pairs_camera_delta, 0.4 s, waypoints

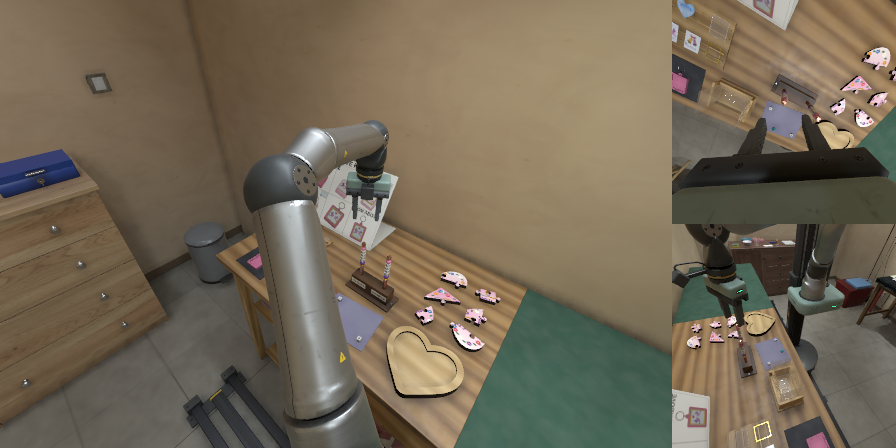R 84 -25 815, 0 80 60, 99 10 -12, 50. Base. Camera 759, 0 -80 -60

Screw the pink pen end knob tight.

done
